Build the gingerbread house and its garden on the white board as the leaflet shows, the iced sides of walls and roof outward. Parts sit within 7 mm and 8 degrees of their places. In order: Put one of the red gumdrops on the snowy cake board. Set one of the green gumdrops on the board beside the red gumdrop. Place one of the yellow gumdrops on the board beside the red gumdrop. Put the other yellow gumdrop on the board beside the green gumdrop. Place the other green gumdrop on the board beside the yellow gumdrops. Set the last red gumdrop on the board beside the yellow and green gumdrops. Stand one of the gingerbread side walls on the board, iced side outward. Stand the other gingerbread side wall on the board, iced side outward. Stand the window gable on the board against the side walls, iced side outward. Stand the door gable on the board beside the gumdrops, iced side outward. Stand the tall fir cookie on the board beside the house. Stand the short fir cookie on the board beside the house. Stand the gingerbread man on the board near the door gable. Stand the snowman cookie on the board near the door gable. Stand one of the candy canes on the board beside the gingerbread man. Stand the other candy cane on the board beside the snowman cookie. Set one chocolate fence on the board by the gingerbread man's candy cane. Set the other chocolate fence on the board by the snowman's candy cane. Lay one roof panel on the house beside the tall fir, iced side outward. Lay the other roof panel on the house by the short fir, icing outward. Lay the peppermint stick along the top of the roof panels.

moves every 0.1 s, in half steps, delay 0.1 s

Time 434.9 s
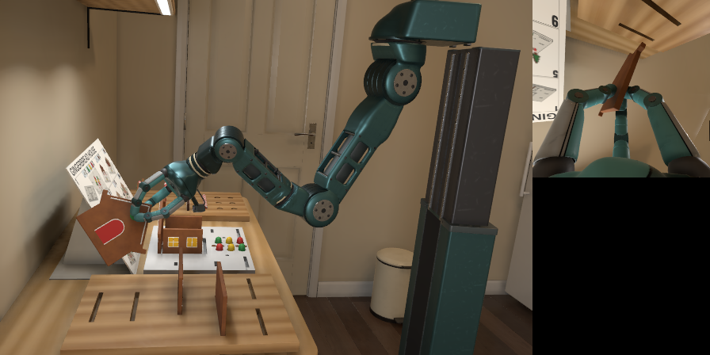C514 R439584495427548452525454415003t500484652i506503653m494504652e540585526

R533494547438564509500
R533494547438564509500
R531496548438564509500
R530498550438564509500
R530498550438564509500
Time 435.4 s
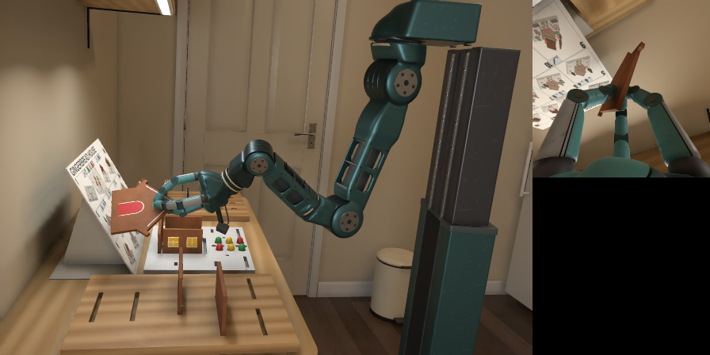C514 R447582509403521485488413452003t500484652i506503653m494504652e554590530

R530496550441564508500
R529496547440564510500
R528498549440564510500
R529498547440564510500
R529496547440566510500
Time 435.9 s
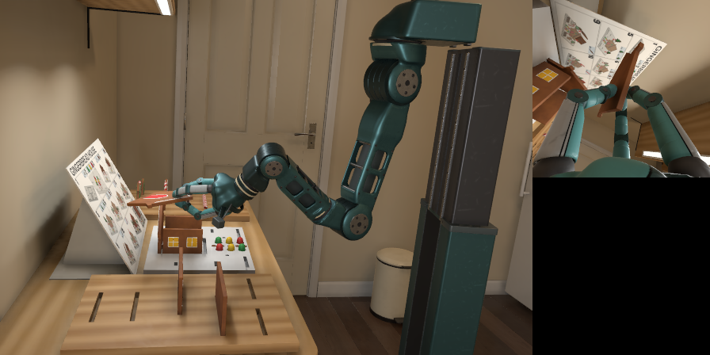C514 R456581524408519534486402517003t500484652i506503653m494504652e556591529

R531498548440566510500
R530498550440566510500
R529498547442566510500
R527498547442568510500
R527500547442568510500
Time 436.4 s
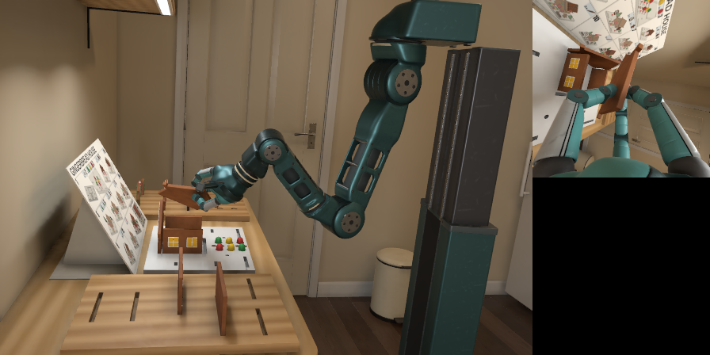C514 R465582538439542567522427565003t500484652i506503653m494504652e548589528

R527502547444566511500
R525504546444566511500
R522508547444566511500
R515512545444568511500
R509516543442566510500
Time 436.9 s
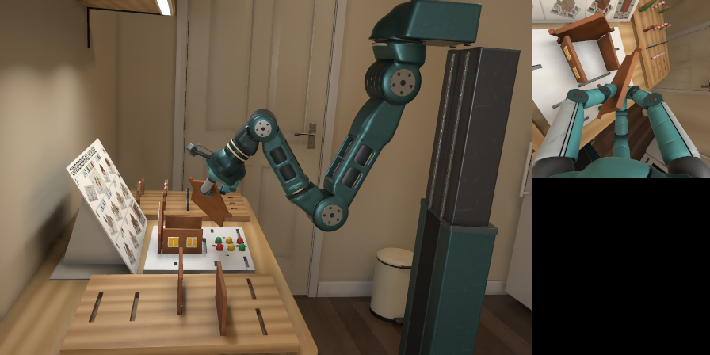C514 R472584551476575562571470564003t500484652i506503653m494504652e539586533

R496524539441560512500
R484532535445556514500
R479534527454546512500
R479532518463534509500
R486524512475522506500
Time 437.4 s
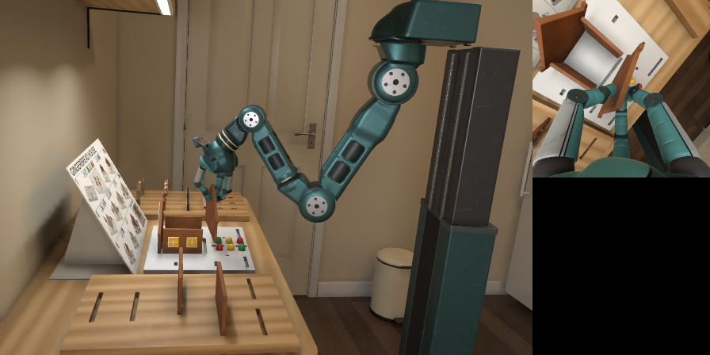C514 R469592559491596526597502526003t500484652i506503653m494504652e537585543

R491514508485512506500
R497506503493506502500
hold
hold
hold
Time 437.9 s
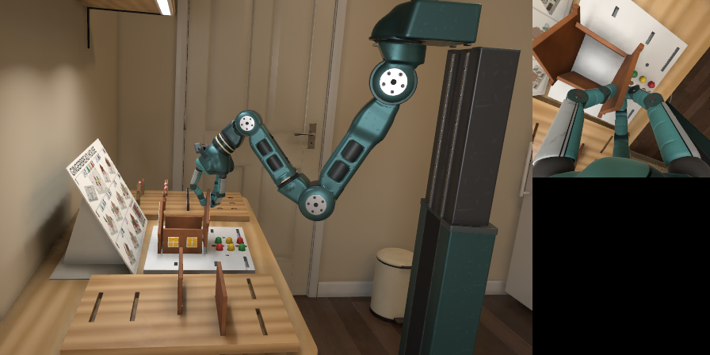C514 R468595560491598517598507517003t500484652i506503653m494504652e538585544

hold
R498502499
R498506499501500498500
R498508499503500497500
R496510499504502495500
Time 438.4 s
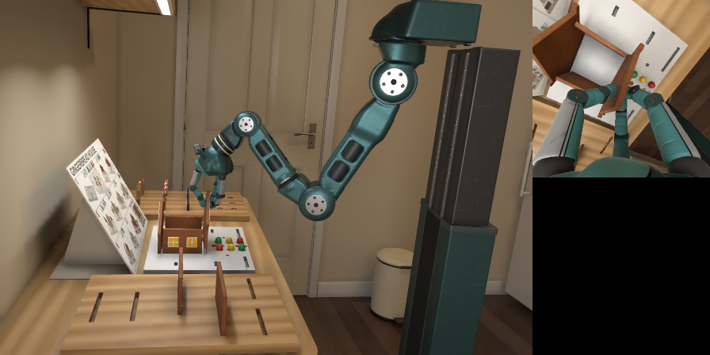C514 R467596560492598518598505517003t500484652i506503653m494504652e538585544

R497510497
R498510499
R500510500
R502510501
R501508498
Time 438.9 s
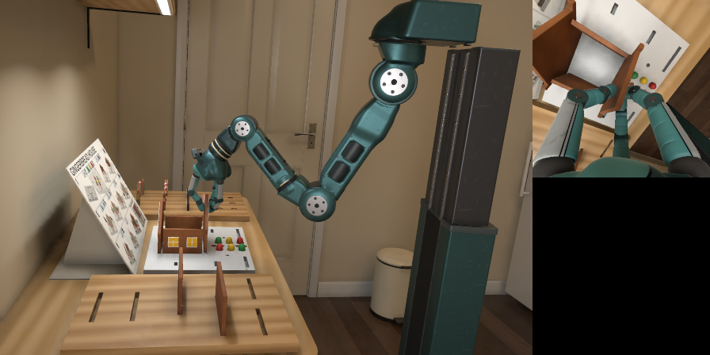C514 R467599560494598519599503516003t500484652i506503653m494504652e538585543

R502504494
R502504494498500499500
R500506500496500499500
R498508506494500500500
R499508508494500500500
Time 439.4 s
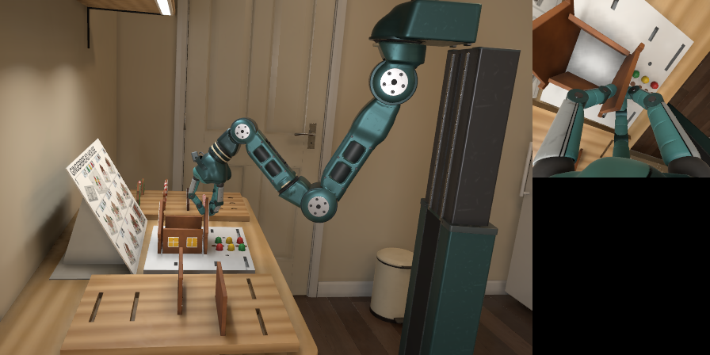C514 R467601560494598516599503516003t500484652i506503653m494504652e539586544

R499508508
R498508506498500499500
R499506502
R500504500
hold
